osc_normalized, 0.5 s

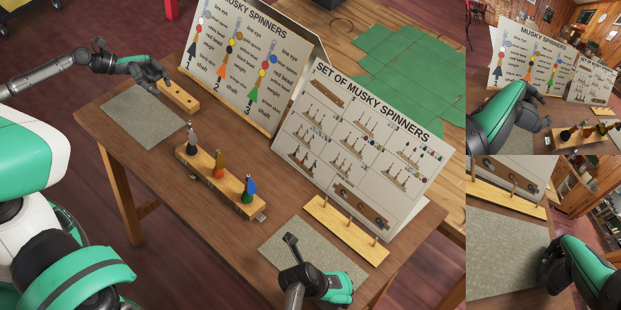R 488 -414 1, 1 0 -100, 87 -50 1, 1, tips 18 34 105, 19 58 107, 7 44 72, -10 40 64, -21 39 58. L 542 257 178, 12 -86 -50, -99 -13 0, 14, tips 15 -27 124, 15 -68 126, 6 -43 74, -10 -40 66, -21 -39 60. Base. Camera -10 -590 1181, 42 43 -80, 72 -69 1

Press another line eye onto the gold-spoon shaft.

[0.000, 0.000, 0.011, 0.000, 0.000, 0.000, 0.99, 0.001, 0.009, -0.002, -0.001, -0.013, -0.001, 0.000, 0.001, -0.028, 0.001, 0.002, -0.026, 0.002, 0.004, -0.017, 0.000, 0.000, 0.000, 0.000, 0.000, 0.000, 0.71, 0.000, 0.000, 0.000, 0.000, 0.000, 0.000, 0.000, 0.000, 0.000, 0.000, 0.000, 0.000, 0.000, 0.000, 0.000, 0.000, 0.000, 0.000]
